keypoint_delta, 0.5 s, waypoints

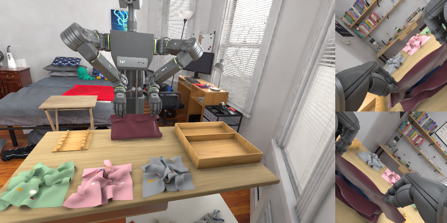R -209 364 822, 6 98 -21, 24 -22 -95, 0, tips 13 33 105, 18 43 106, 3 41 106, -11 38 102, -23 40 92. L -53 363 862, 6 98 -21, -24 22 95, 0, tips 13 -32 105, 18 -44 106, 4 -41 106, -11 -38 102, -23 -40 92. Base. Camera 499, 3 37 93, 100 -8 0

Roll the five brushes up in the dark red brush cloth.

R500466500t506543471i496476486m502486492r500501500l500501500 L500466500t506458472i498524487m501515492r500500500l500499500 B500500500
